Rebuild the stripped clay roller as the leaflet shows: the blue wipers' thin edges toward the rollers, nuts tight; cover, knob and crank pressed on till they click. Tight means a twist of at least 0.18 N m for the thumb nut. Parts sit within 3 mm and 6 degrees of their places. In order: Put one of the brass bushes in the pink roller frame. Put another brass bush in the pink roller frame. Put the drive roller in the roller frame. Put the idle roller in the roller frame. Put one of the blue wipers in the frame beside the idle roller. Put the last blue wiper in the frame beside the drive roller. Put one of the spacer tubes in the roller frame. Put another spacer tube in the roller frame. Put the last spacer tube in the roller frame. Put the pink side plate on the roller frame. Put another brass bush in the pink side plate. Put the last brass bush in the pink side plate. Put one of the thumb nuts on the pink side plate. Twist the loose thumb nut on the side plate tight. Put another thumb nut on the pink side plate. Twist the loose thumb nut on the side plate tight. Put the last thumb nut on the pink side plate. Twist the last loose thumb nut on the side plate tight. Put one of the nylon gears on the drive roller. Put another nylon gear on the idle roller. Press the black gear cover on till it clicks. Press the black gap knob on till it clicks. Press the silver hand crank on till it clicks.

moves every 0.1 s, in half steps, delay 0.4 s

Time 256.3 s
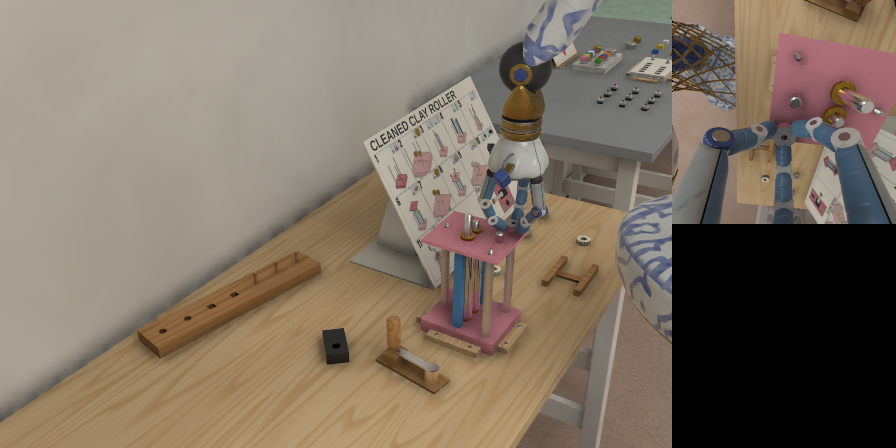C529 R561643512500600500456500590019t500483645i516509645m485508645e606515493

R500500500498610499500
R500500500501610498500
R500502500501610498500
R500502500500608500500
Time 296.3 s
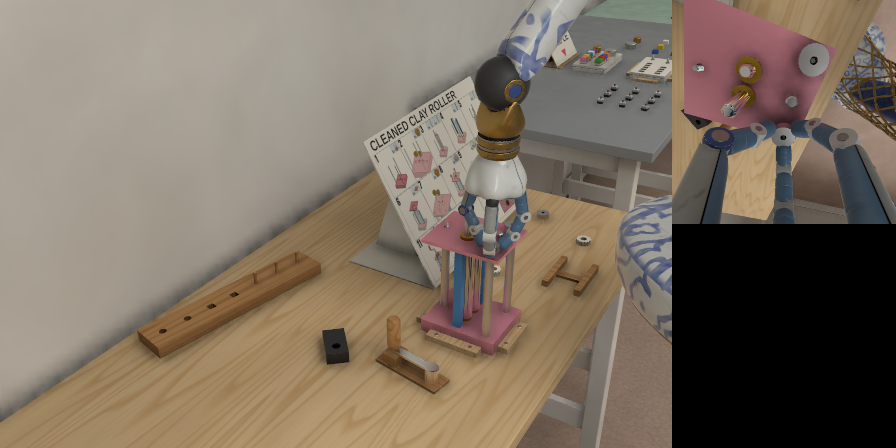C529 R549643496500600500560500420020t500482646i515508646m485508646e604520507

R498502499500614500500
R499500502498616499500
R499502502498616499500
R500502500500616500500i485494492m512491493
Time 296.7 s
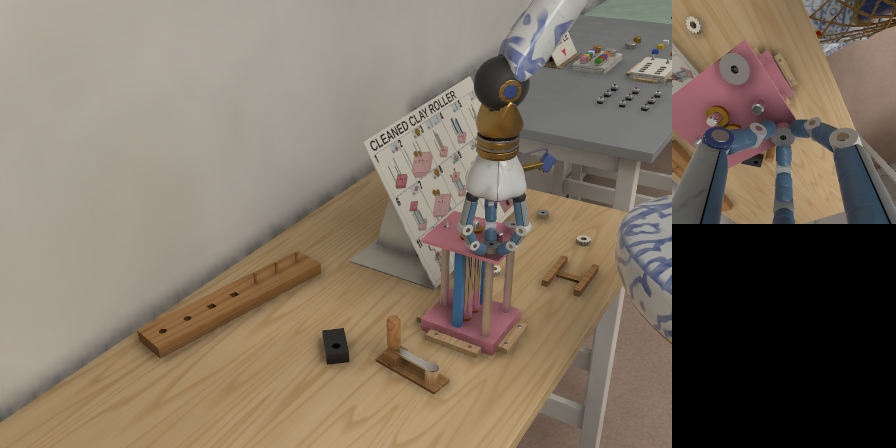C529 R549643496500600500477500403020t500481645i515508646m485508646e602518500

R500502500500614500500
R500502500498614499500
R499502502498614499500
R500502500500614500500e493500467
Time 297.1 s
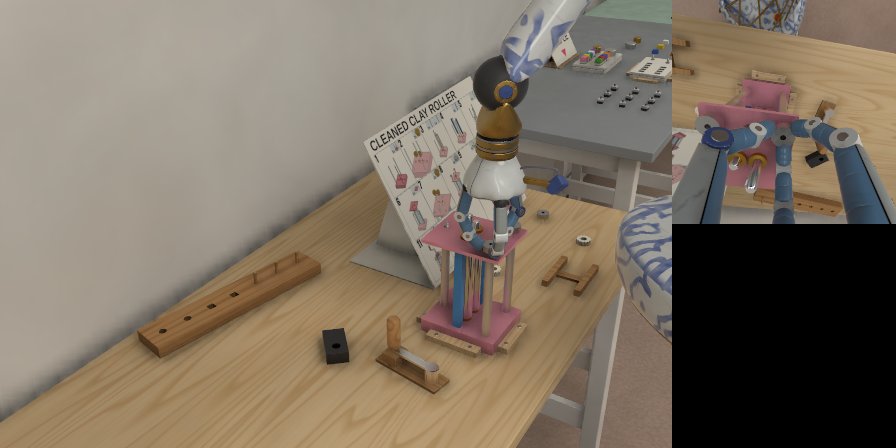C529 R549643496500600500406500466020t500481645i515508645m485508646e601517493

R500502500500614500500
R500502500500614500500
R502502501499616497500
R502502501499616497500i487492493m514491493
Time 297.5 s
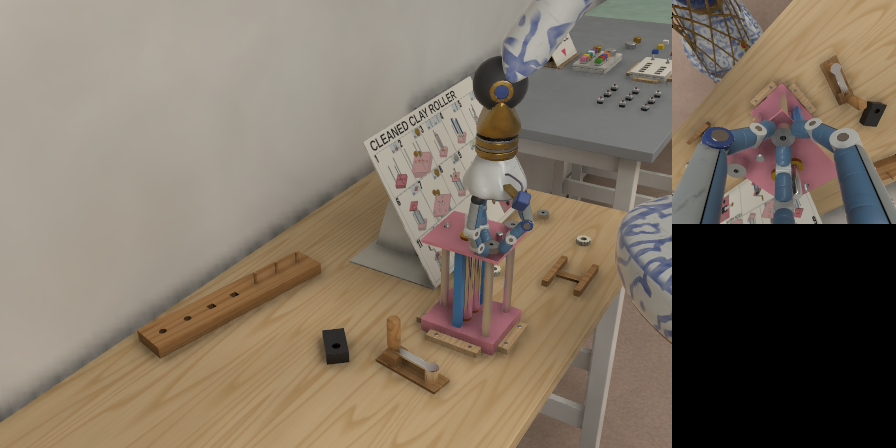C529 R549643496500600500409500540020t500481645i515508645m484508646e600517489

R503502499500614500500
R503504499500616500500
R501504498499614497500
R501504498499616497500
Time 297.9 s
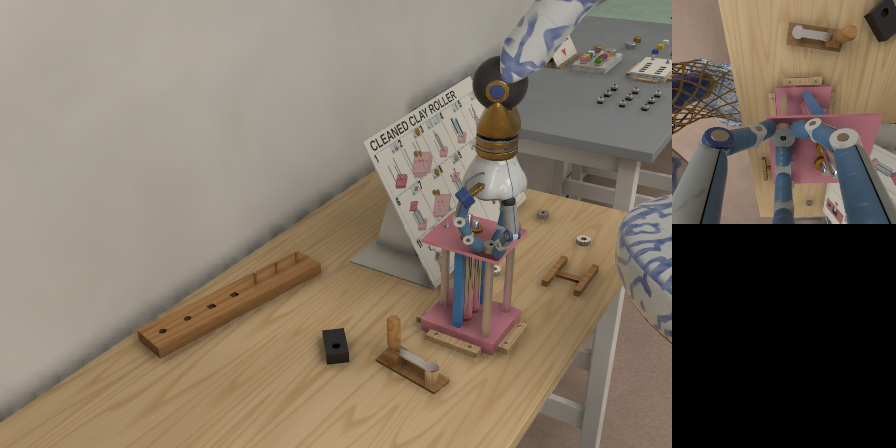C529 R549643496500600500472500596020t500482645i515509645m484508646e599517482

R502504497501614498500
R502504497501592498500
R501504498500546500500
R501504498500514500500
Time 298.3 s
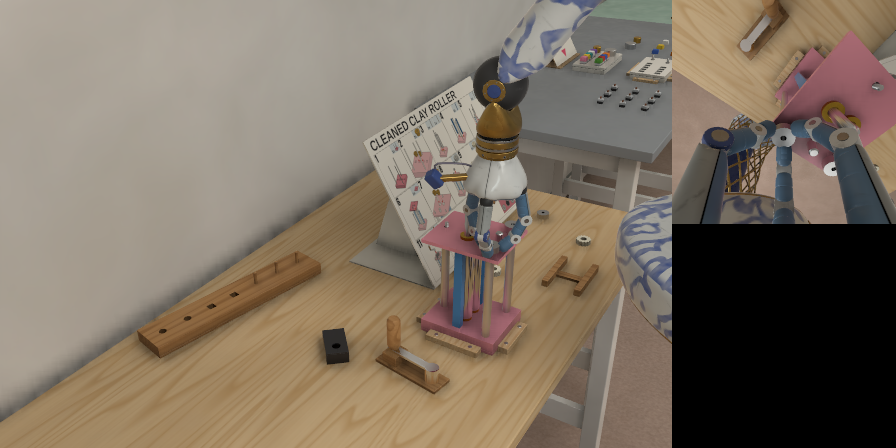C529 R549643496500600500556500583020t500482645i515508645m485509646e598518477

Ri484493492m512490493
hold
R501502498
R501500498
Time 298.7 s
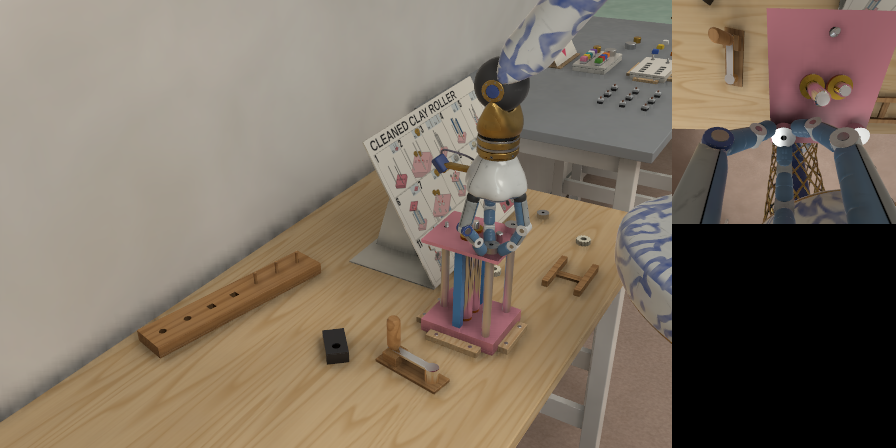C529 R549643496500600500591500542019t500482645i516508646m486509646e598519472

R501500498
hold
hold
R501498498
hold
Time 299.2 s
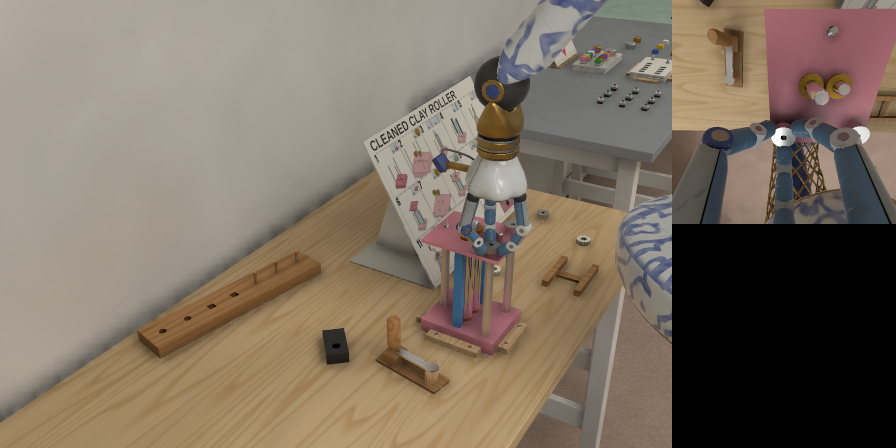C529 R549643496500600500591500541020t500482645i516508646m485509646e598519471

R501498498
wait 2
R501500498500496500500t500506498i492497497m506494497
R498502499500486500500t500499500i499500500m501500500
R498498499500448500500i501500500m499500500
R500492500500406500500t500498500i501500500m499501500
R500490500500388500500i501499499e512492522
R500490500499386502500e512492522
R500494500499386502500t500501499
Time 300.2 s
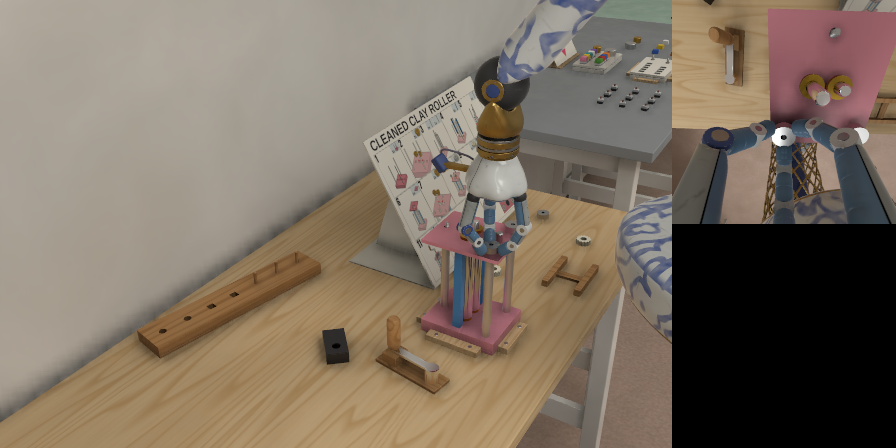C529 R549643496500600500587500550022t500481646i516509646m484509646e598518473

R500496500500386500500t500501500
R500498500500384500500t500500501i501501501m498501500
R500500500499386502500t500498501i502502501m497501500
R500500500499386502500
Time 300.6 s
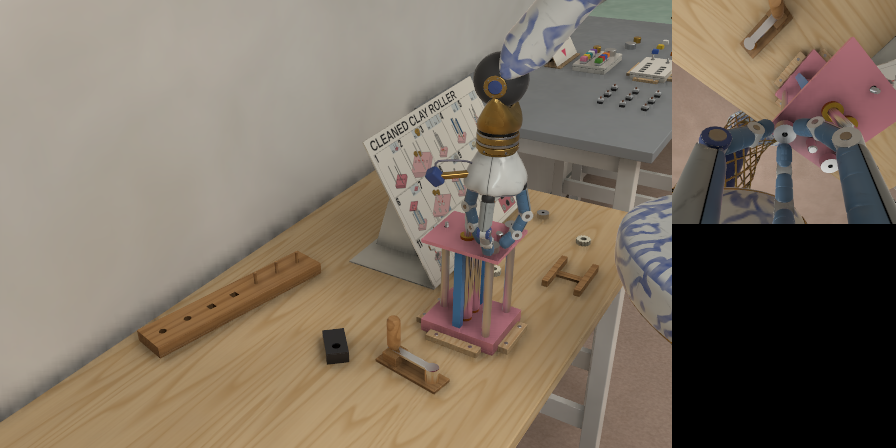C529 R549641496500600500532500595024t500479646i518510646m483510646e600517477

R499500502502386501500
R500500500502386501500t500499500
R500500500500386500500
R500498500500386500500
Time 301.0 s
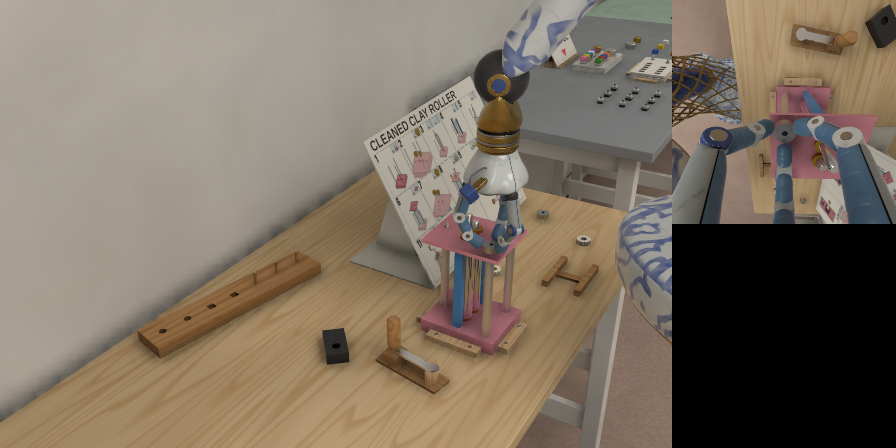C529 R549641496500600500448500585026t500479646i518510646m482511646e601516482

R500498500500386500500
R500500500500386500500
R499500502500386500500
R500500500500386500500
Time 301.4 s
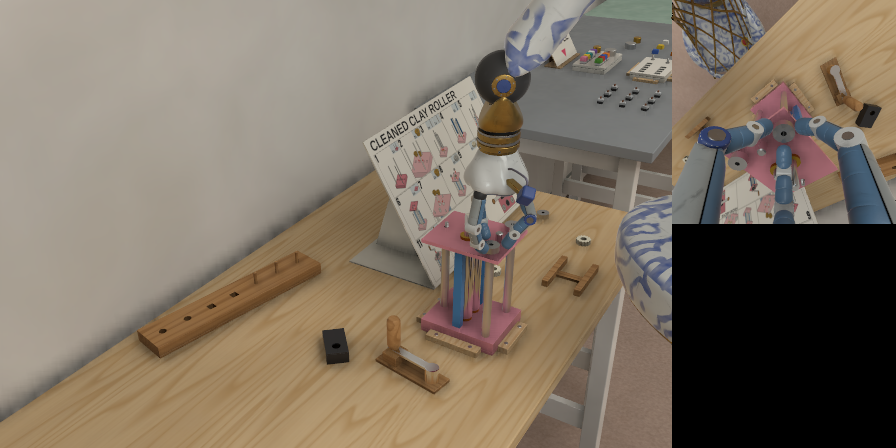C529 R549641496500600500401500515029t500478646i520511646m481511646e602516488

R500500500500386500500
R500500500502386501500
R502500501502386501500e504502519
R502504501500386500500
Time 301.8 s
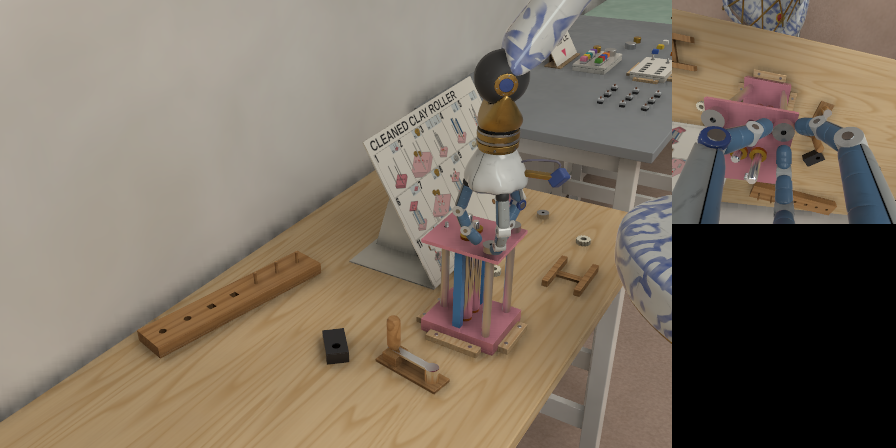C529 R549641496500600500425500434029t500478646i520511646m481511646e603516494

R500508500500386500500
R500510500500386500500
R500508500500394500500t500502500i498499500m502499500
R500506500500432500500t500504500i496498500m504498500
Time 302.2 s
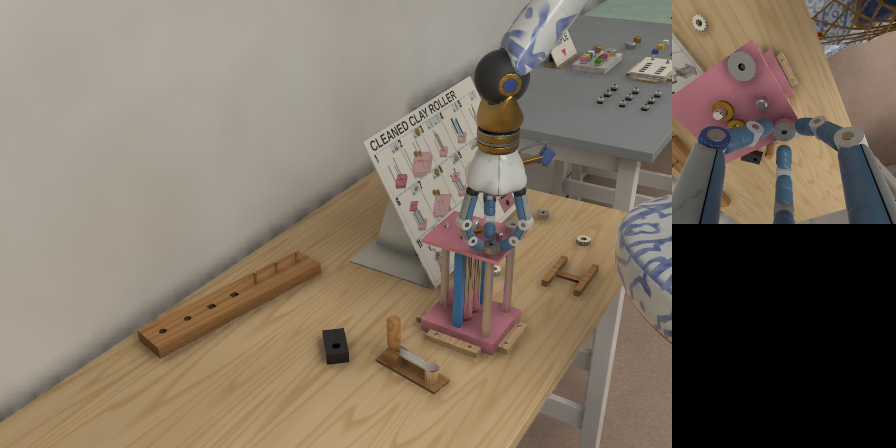C529 R549641496500600500502500400029t500478646i520511646m481511646e604517499

R500502500500474500500i496498500
Rt500501500i498499499m502499499
Rt500504498i493496496m507496496
Rt500508496i488493494m512493494
